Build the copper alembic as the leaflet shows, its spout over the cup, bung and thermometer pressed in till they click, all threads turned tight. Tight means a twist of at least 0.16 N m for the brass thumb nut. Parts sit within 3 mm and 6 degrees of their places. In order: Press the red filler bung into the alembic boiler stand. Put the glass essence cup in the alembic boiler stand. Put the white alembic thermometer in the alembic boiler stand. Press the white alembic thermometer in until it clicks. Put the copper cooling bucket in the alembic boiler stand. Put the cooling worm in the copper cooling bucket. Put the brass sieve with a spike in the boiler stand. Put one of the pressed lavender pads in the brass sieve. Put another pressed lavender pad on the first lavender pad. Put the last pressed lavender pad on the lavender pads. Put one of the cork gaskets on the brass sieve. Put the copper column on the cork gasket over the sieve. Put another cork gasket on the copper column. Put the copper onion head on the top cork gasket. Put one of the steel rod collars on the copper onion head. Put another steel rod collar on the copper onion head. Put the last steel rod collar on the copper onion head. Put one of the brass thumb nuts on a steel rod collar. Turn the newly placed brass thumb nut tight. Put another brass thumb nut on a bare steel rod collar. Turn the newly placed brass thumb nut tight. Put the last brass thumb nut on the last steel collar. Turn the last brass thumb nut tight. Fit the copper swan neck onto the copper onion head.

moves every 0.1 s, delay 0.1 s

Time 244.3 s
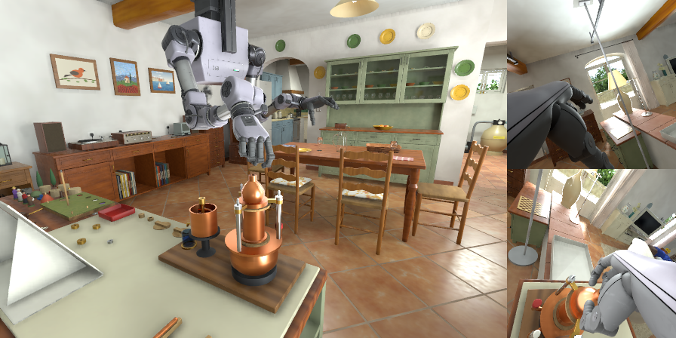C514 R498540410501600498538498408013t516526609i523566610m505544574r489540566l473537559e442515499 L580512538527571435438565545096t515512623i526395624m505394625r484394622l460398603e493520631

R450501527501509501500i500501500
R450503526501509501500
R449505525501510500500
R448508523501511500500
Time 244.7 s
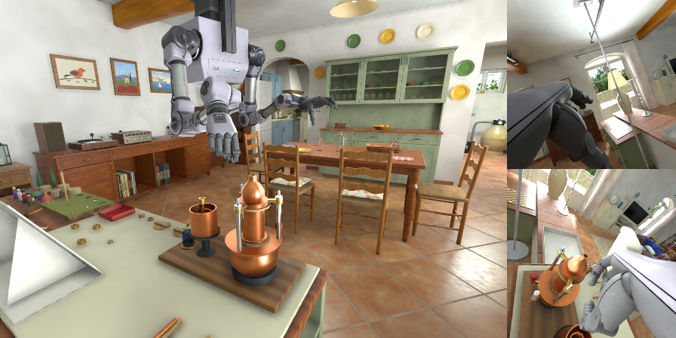C514 R480540420500600498527498404014t516526609i523566610m505544574r489540566l473537559e428519506 L580512538527571435438565545096t515512623i526395624m505394625r484394622l460398603e493520631

R447510522501511500500
R448511520501511500500
R448512519501511501500
R448513518500511501500
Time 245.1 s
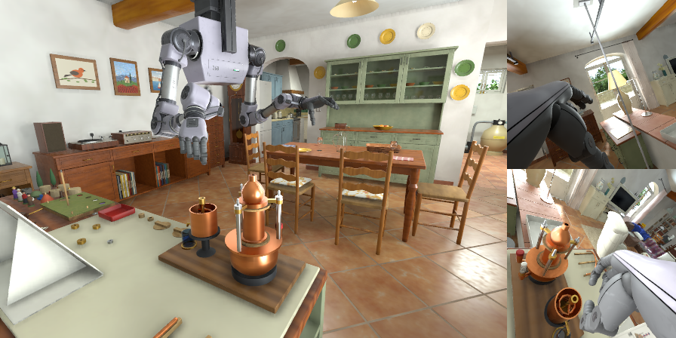C514 R456544430501600499510499400014t516526609i523567610m505544574r489540566l473537559e397518515 L580512538527571435438565545096t515512623i526395624m505394625r484394622l460398603e493520631

R450515516500511500500t500499500
R449517515501512500500
R449518513501512500500
R449519512500511500500
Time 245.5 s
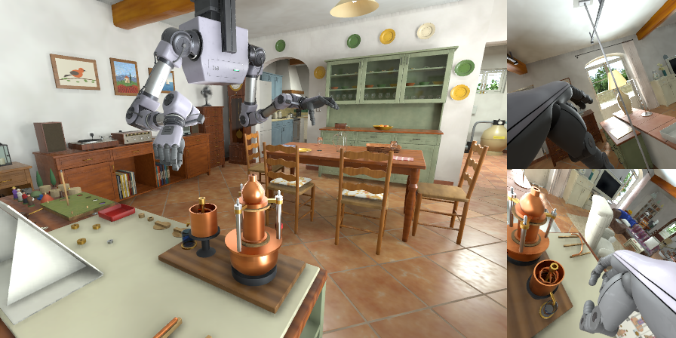C514 R435550437500600500493500400014t516526609i523567610m505544574r489540566l473537559e372506517 L580512538527571435438565545096t515512623i526395624m505394625r484394622l460398603e493520631

R449520511500511500500i500501500
R449522510500511500500
R451523509500511500500
R451526508500511500500
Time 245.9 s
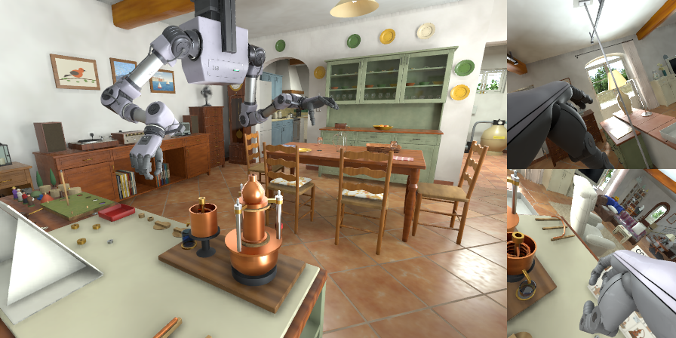C514 R414559442500600500478500403015t516525609i523567610m505544574r489540566l473537559e354488516 L580512538527571435438565545096t515512623i526395624m505394625r484394622l460398603e493520631

R452528506501511500500
R453530505501510500500
R455532504500509500500
R456536503500509500500
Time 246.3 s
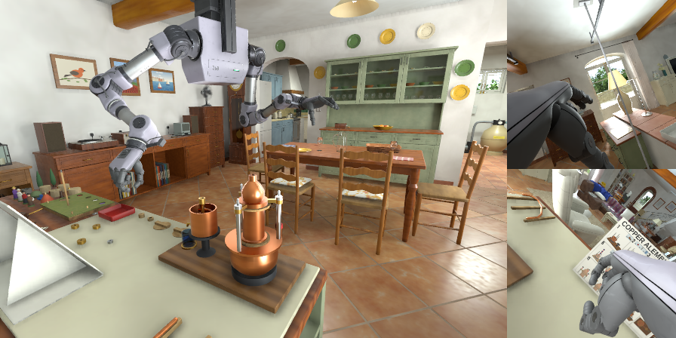C514 R394571445500600500464500407015t516525609i523568610m505544574r489540566l473537559e350482517 L580512538527571435438565545096t515512623i526395624m505394625r484394622l460398603e493520631

R461538502500509500500
R465541501500508500500
R470546500500507501500
R478548499500506501500
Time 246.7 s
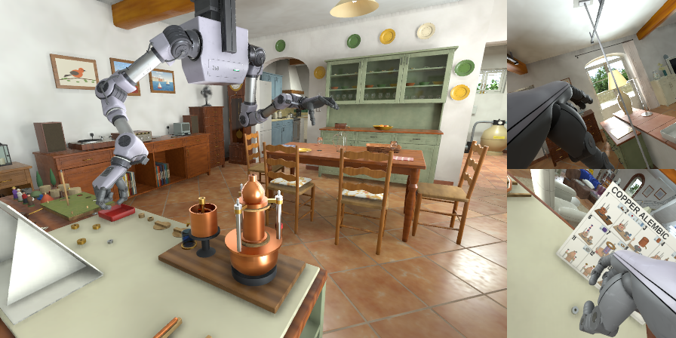C514 R378587446501600501453501412015t516525609i523568610m505544574r489540566l473537559e356491523 L580512538527571435438565545096t515512623i526395624m505394625r484394622l460398603e493520631

R487546499499505500500
R494536500499503500500
R498525501
R500512500
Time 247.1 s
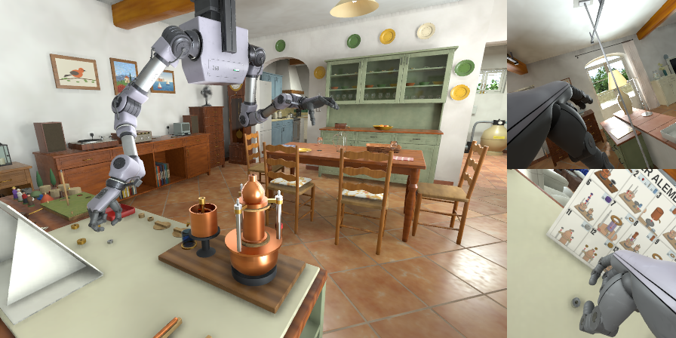C514 R373605446501600500448500415015t516525609i523568610m505544574r489540566l473537559e367503525 L580512538527571435438565545096t515512623i526395624m505394625r484394622l460398603e493520631

hold
hold
R499510499
R500520498
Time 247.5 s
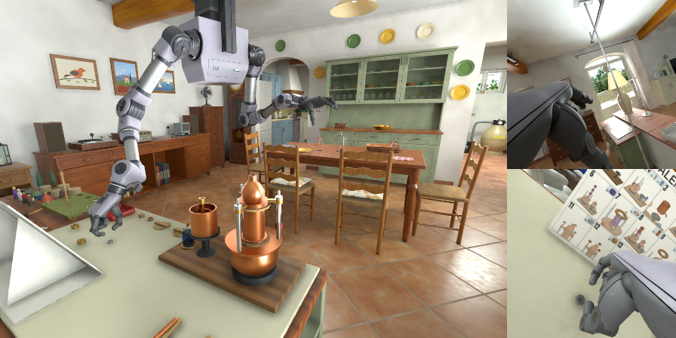C514 R373607445500600500448500415015t516525609i523568610m505544574r489540566l473537559e369505524 L580512538527571435438565545096t515512623i526395624m505394625r484394622l460398603e493520631

R501524499
R501520500
R500512500
hold
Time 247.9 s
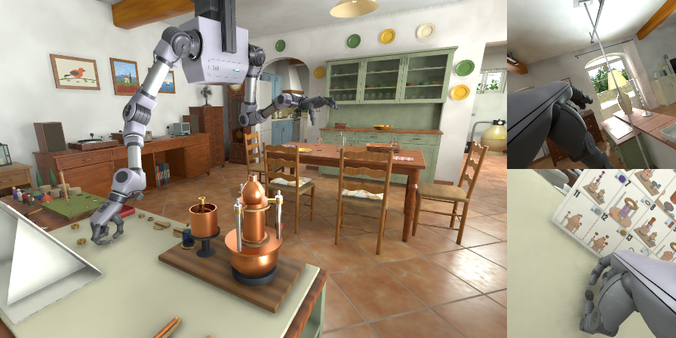C514 R373616445500600500448500415015t516525609i523568610m505544574r489540566l473537559e377510522 L580512538527571435438565545096t515512623i526395624m505394625r484394622l460398603e493520631

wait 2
R499501500
hold
R500501500
hold
Rt500504500i500497500
Rt500505500i500495500
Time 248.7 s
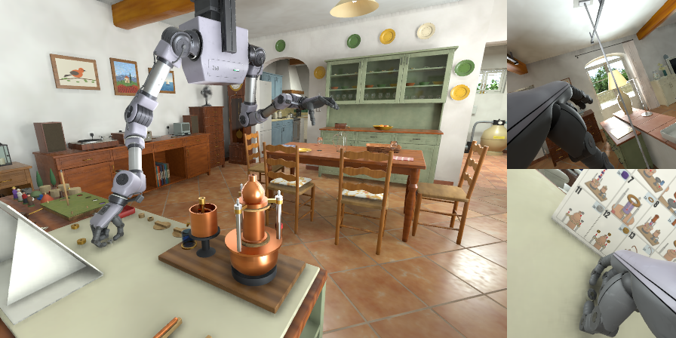C514 R373616445500600500448500415015t516525608i523567610m505544574r489540566l473537559e377510522 L580512538527571435438565545096t515512623i526395624m505394625r484394622l460398603e493520631

hold
R500502501i500495500
Ri500495500
R500501500t500501500
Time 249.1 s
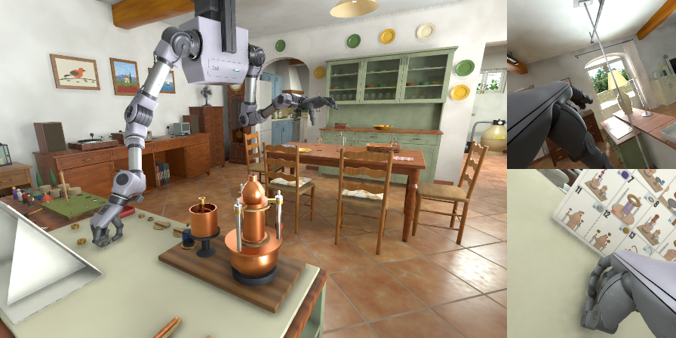C514 R373617445500600500448500415007t516530608i522561609m505544574r489540566l473537559e378510522 L580512538527571435438565545096t515512623i526395624m505394625r484394622l460398603e493520631

Rt500498500i500500501
Rt500501499i500499499m500500499l500500499
Rt500503499i500498499m500500497r500500497l500500497
hold
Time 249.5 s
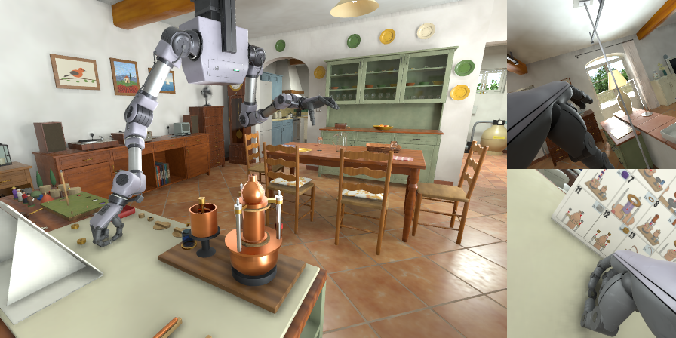C514 R373617445500600500447500415007t516530607i522559609m505544573r489540565l473537558e378510522 L580512538527571435438565545096t515512623i526395624m505394625r484394622l460398603e493520631

Rt500504499i500496499m500500497r500500497l500500497
Rm500500497r500500497l500500498
Rm500500497l500500498
Rm500500497r500500497l500501498
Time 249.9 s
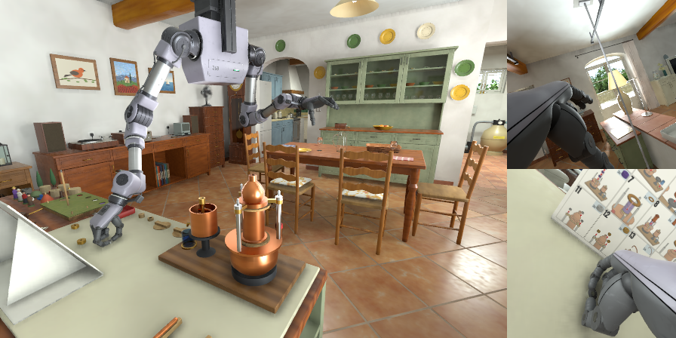C514 R373617445500600500447500415006t515531607i522559609m505544569r489540561l473537555e378510522 L580512538527571435438565545096t515512623i526395624m505394625r484394622l460398603e493520631

Ri500496499m500500497r500501498
R500494501
R500483501t501504499m500500497r500501498l500501499
R503470499500500501500
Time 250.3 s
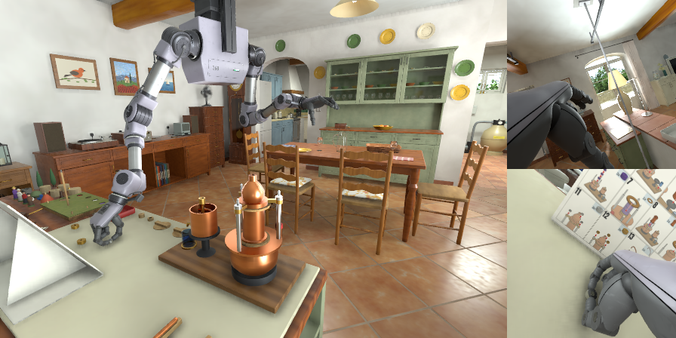C514 R373614445500600500447500415005t515531608i522559610m505544566r488541559l473539553e375508523 L580512538527571435438565545096t515512623i526395624m505394625r484394622l460398603e493520631

R510459496500499501500
R521456494r500501499l500501499
R531457492501498500500
R540460490501497500500
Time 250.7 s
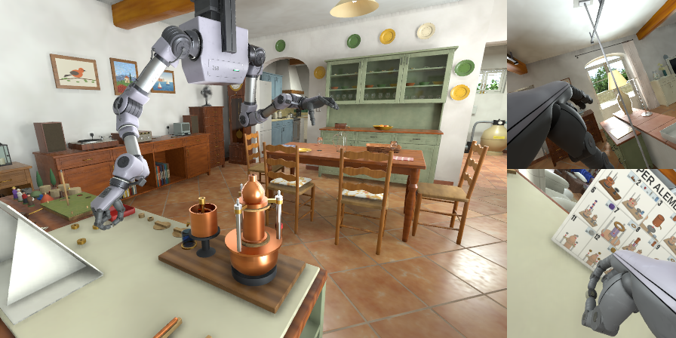C514 R380596443499600500449500414005t515531608i522559610m505544564r488542557l472540552e364500524 L579512538527571435438565545096t515512623i526395624m505394625r484394622l460398603e493520631

R543464489500497500500
R545468489500497500500
R546471488500497500500
R549471487500496499500
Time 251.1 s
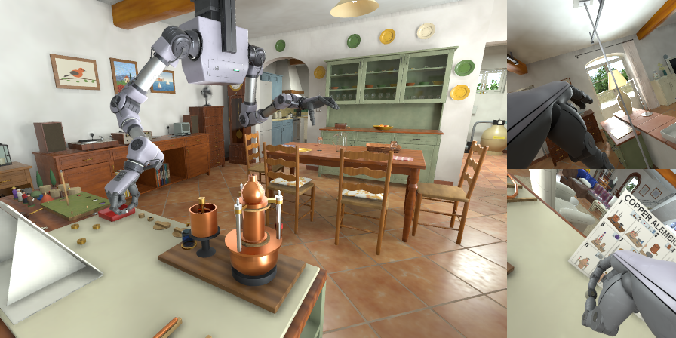C514 R396583439499600500452500412005t515531608i522559610m505544564r488542557l472540552e364500522 L579512538527571435438565545096t515512623i526395624m505394625r484394622l460398603e493520631

R548474487500496500500
R550475487500496500500
R552476487500497500500
R551477487500497500500
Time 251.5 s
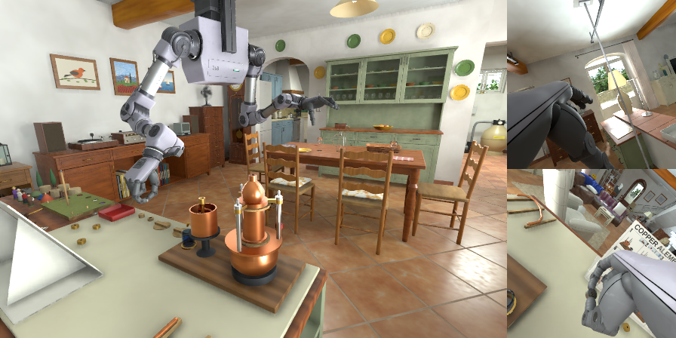C514 R420571432499600500457500409005t515531608i522559610m505544564r488542557l472540552e379511519 L580512538527571435438565545096t515512623i526395624m505394625r484394622l460398603e493520630

R550479487500496500500
R550479486500496500500
R551480486500496500500
R551481487500496500500
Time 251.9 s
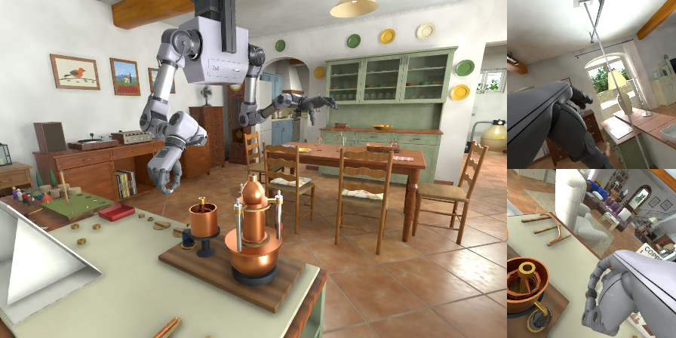C514 R441562427499600500463500407005t515531608i522559610m505544564r488542557l472540552e401519515 L580512538527571435438565545096t515512623i526395624m505394625r484394622l460398603e493520630

R552481487500497500500
R553481486500497500500
R553482486500497500500
R552484487500497500500
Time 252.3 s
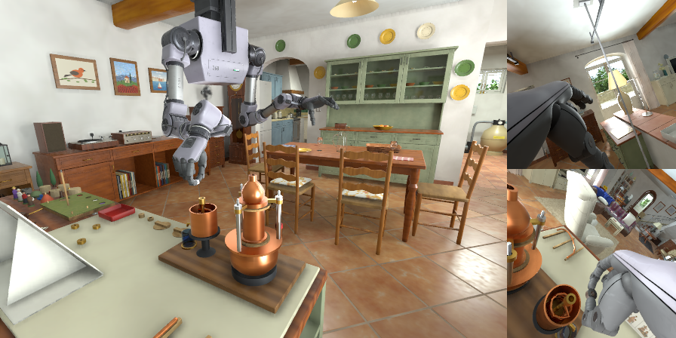C514 R462555421499600500467500406005t515531608i522559610m505544564r488542557l472540552e424521510 L580512538527571435438565545096t515512623i526395624m505394625r484394622l460398603e493520630

R554485487500497500500
R552487486499497500500
R552490486i500495497m500501500
R541498489500499499500
